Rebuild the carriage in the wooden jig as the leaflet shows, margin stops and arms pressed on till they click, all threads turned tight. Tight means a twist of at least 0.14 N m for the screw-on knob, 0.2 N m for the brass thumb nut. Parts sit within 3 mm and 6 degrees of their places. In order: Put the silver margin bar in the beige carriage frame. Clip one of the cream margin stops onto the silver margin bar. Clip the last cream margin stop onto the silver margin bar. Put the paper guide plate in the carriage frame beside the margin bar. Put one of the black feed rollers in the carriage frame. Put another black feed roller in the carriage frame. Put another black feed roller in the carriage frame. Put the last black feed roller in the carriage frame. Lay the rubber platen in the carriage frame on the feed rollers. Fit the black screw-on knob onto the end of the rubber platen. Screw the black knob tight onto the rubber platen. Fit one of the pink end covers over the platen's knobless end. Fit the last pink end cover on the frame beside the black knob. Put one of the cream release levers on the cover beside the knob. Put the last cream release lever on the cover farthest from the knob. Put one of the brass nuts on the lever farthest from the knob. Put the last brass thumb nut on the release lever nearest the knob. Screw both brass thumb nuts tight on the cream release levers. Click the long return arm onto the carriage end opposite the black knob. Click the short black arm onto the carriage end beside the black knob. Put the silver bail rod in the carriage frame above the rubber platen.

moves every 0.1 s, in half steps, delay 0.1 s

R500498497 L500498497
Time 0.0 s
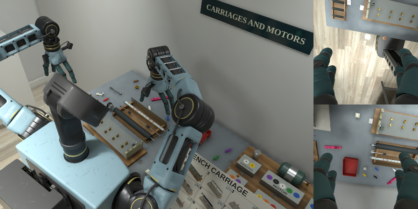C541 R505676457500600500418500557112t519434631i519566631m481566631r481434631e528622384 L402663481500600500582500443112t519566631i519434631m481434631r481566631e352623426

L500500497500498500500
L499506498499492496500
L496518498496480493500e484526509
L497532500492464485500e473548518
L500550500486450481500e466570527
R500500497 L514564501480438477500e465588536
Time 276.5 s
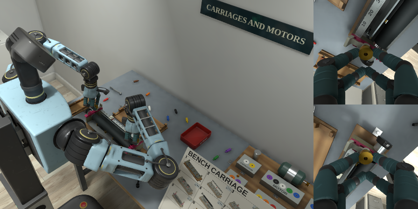C541 R479729454492600502471500404018t519483630i519517631m481506627r481495626e509690383 L422729510491600502471500404018t519517630i519483630m481494627r481505627e359657539

R514498511500650500500 L516498513500648500500
R517498508500642500500 L517498508500640500500
R512498504500602500500 L512498504500602500500
L507498501
R500498500501518498500
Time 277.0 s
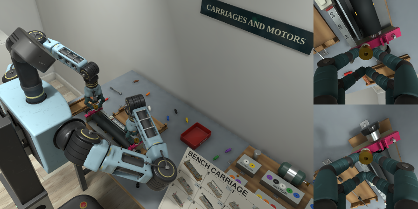C541 R482729457497600508403500474018t519483630i519517631m481506627r481495626e508693383 L425729513498600508403500474018t519517630i519483631m481494627r481505627e359657539

hold
R497498497
hold
hold
R496498499500492500500t500511496i500483493m500490495r500510495 L498498499500492500500t500489496i500516494m500510495r500490495
R494498498500478500500t500501500i500501500m500501500r500501500 L496498499500478500500t500499500i500499500m500501500r500501500
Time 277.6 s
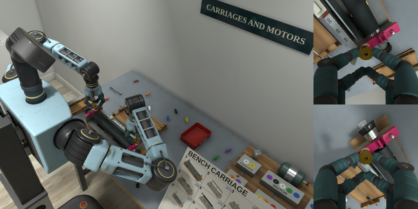C541 R482729457499600509402500482018t519483630i519517631m481506627r481495626e508693383 L426729513498600509402500482018t519517630i519483630m481494627r481505627e359657539

R488498496500438500500t500498500i500502500m500502500r500498500 L491498495500438500500t500502500i500498500m500498500r500502500e503492500
R483498492500398500500t500496500i500504500m500504500r500496500 L483498492500398500500t500504500i500496500m500496500r500504500
R482498488499368502500t500494500i500506500m500509502r500489502 L483498486501368498500t500506500i500494500m500489501r500510501
R483498483499356502500t500494500m500512503r500487503 L483500483500356500500t500506500m500487503r500513503
R488500480500352500500t500497500i500503500m500512503r500488503 L488500480500352500500t500502500i500497500m500488503r500512503
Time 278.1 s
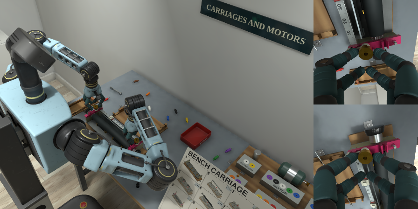C541 R480728456495600507421500438027t519478631i519521631m481510627r481490627e509692383 L424729512494600507421500438027t519522631i519479631m481490627r481510628e359657539

R492500478500352500500m500509502r500491502 L489500478500350500500m500492502r500509502e503502500
R496500476500352500500t500501500 L495498478500352500500m500495501e500498500
R500498477500352500500m500503501r500496501 L499498476500352500500m500497501e500500500
R505498478500352500500 L505500478500352500500e500502500
R509498479500352500500 L509500479500352500500e500502500
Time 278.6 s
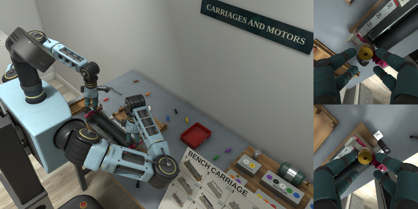C541 R478728452492600498516500401032t519476631i519524631m481523631r481478631e510688383 L422729508491600498516500401032t519524631i519476631m481477630r481523630e359657539

R512500482499352502500m500501500 L513500484500352500500
R515500484499352502500 L515498484500352500500
R519500489499352502500 L517498488500352500500r500501500
R521498494500352500500 L519500492500352500500e500498500
R521498499500352500500 L520500498500352500500
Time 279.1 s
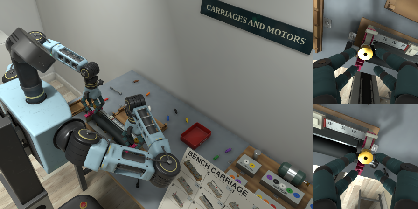C541 R481729448497600491595500467032t519476631i519524631m481524631r481476631e511686383 L425729504497600492595500468032t519524631i519476631m481476631r481523631e358658539

R520498504500352500500 L520500504500352500500
R517500508500352500500 L519498508500352500500
R514500511500352500500 L516498513500352500500
R511500514500352500500 L511500514500352500500e500496500
R510498516500360500500 L507500516500360500500e500494500
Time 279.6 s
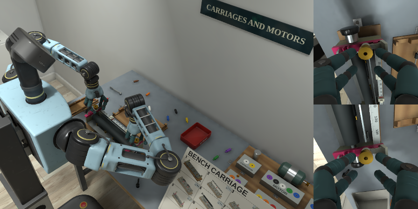C541 R486729449506600493574500567032t519476631i519524631m481524631r481476631e512683383 L430729506506600493574500568032t519524631i519476631m481476631r481524631e358658539

R506498512500400500500 L506500512500400500500
R503498505500446500500 L502498507500444500500
hold
hold
hold
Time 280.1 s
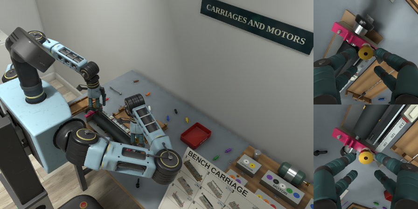C541 R487728452509600498517500599032t519476631i519524631m481524631r481476631e512681383 L431729508509600498516500599032t519524631i519476631m481476631r481524631e358657539

hold
R497500497500504500500t500505500i500495500m500495500r500505500 L498500496500506500500t499496500i500505500m500505500r500496500
R497500497500508500500 L498500496500508500500
R497500497500510500500t500505500r500505500 L498500496500512500500t500496500m500505500
R497500497500518500500t500505500i500495500m500495500r500505500 L498498496500520500500t500496500i500505500m500505500r500496500
R495498491500556500500t500504500i500495500m500495500r500504500 L495498491500556500500t500496500i500505500m500504500
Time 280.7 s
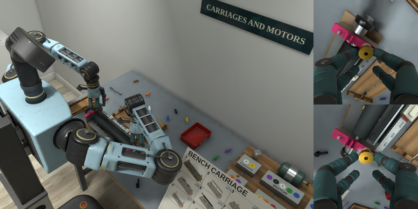C541 R487729452509600498521500598023t519481631i519520631m481520631r481481631e512681383 L431729508508600498521500598023t519520631i519480631m481481631r481520631e358657539

R491498485500598500500t500503499i500495499m500496499r500505499 L491498485500598500500t500501500i500501500r500496500
R488500483500632500500t500511496i500484494m500485494r500515494 L487500481500630500500t500499500i500501500m500501500r500500501e503500500
R484500485500644500500t500518492i500472486m500476487r500525487 L484500482500644500500t500491497i500513495m500512495r500490496e506498499
R480500486501648498500t500520491i500469484m500475486r500525486 L480500486501648498500t500483493i500525489m500523489r500479490e500498500
R479498491501648498500t500521490i500468483m500481489r500519489 L479498491500648500500t500479490i500532483m500528484r500472485e499500502
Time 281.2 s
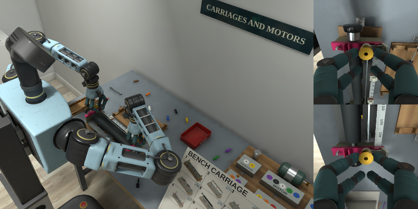C541 R486729449505600493576500565018t519483631i519518631m481506627r481494627e511683383 L429729505505600493576500565020t519519631i519482631m481486630r481516630e358658539

R478498495500648497500m500482490 L478498495500648500500t500480491m500519489r500480489e502500501
R477498500500648500500 L477498500500648500500t500480491m500517490r500482490e506500499
R479498504500648500500 L478498505500648500500e503498500
R479498506500648500500e498510499 L480498509500648500500e503500503
R483498512500648500500 L483498512500648500500e506500499
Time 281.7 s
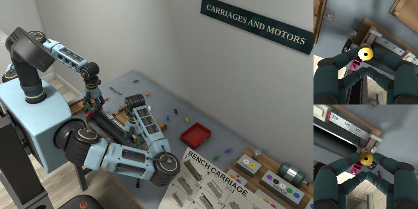C541 R481729449497600492593500464018t519484630i519518631m481506627r481495627e510686383 L425729505497600492593500464018t519517630i519483631m481496626r481507627e358658539

R486498514500650500500 L485498516500648500500e503496500
R489498517501650498500 L489498517500648500500
R493498518501648498500 L495498519500648500500
R498498519501648498500 L499498520500648500500
R501498518501648498500 L502498520500648500500
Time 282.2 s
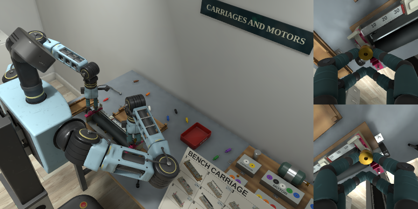C541 R478729452492600498513500401018t519484630i519518631m481506627r481495627e510689383 L422729508491600499513500401018t519517630i519483631m481496626r481507627e359657539

R506498518500648500500 L508498519500648500500e503496500
R510498516500648500500 L513498516500648500500e503490500
R514498511500648500500 L516498513500650500500
R514498509501642498500 L517498508500642500500
R509498505501602498500 L512498504500602500500
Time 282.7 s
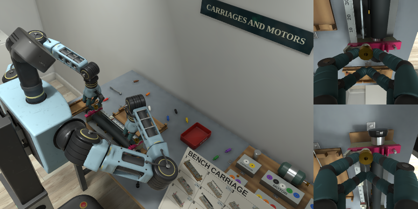C541 R480729457495600506419499441018t519484630i519517631m481506627r481495627e509691383 L424729512494600507419500441018t519517630i519483631m481496626r481507627e359657539

R504498501
hold
R497498500500504500500
hold
hold
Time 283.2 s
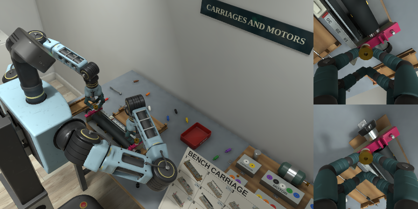C541 R482729457498600508402500483018t519484630i519517631m481506627r481495627e508693383 L426729513498600509402500482018t519517630i519483631m481496626r481507627e359657539

hold
R496498499500492500500t500511496i500483493m500491495r500509495 L498498499498492499500t500490496i500517493m500509495r500491495
R494498498500476500500t500499500i500499500m500499500r500499500 L497498497498478499500t500501500i500501500m500501500r500501500
R488498496500436500500t500498500i500502500m500502500r500498500 L491498495500438500500t500502500i500498500m500498500r500502500
R483498492500396500500t500496500i500504500m500504500r500496500 L483498492500398500500t500503500i500496500m500496500r500504500e503498500
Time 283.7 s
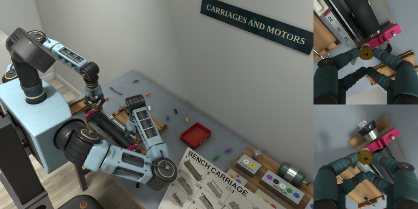C541 R481729457497600508404500471021t519481631i519519631m481507627r481493627e508692383 L425729513498600508405500470021t519520630i519482631m481495627r481509627e359657539

R482498488500368500500t500495500i500507500m500510502r500490502 L482498488500368500500t500505500i500494500m500488502r500508501e503498500
R483500483500356500500t500494500m500512503r500487503 L483500483500356500500t500506500i500494500m500486503r500510503
R488500480500354500500t500497500i500503500m500512503r500488503 L488500480500354500500t500502500i500497500m500487503r500510503
R492500478500352500500m500509502r500491502 L489500478500352500500t500500501m500491503r500508503
R496498476500352500500 L495498478500352500500m500494502e500504500
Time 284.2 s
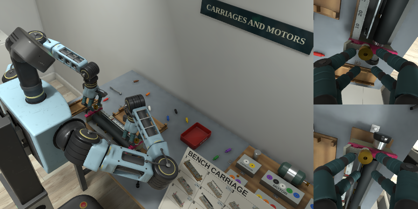C541 R479729454492600503463500407033t519475631i519525631m481519630r481481630e509690383 L422729510492600503464500407032t519525630i519476631m481481630r481519630e359657539

R500498477500352500500 L499498476500352500500m500496501r500504501e500500500
R503498477499352502500m500502501r500498501 L505498478500352500500e500498500
R508500481499352502500 L509500479500352500500
R512500482499352502500 L514500483500352500500
R517500485500352500500 L517500485500352500500e503500500
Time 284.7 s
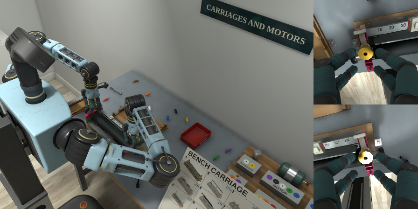C541 R480729450494600493572500431033t519475631i519525631m481524631r481476631e510687383 L424729505494600494572500431032t519524631i519476631m481476631r481524631e359658539

R519498489500352500500 L518500491500352500500e497498500
R521498494500352500500 L518498494500352500500e501496498
R520498498499352502500 L520498498500352500500e497498500
R519500502499352502500 L519498502500352500500
R518500507500352500500 L518500507500352500500
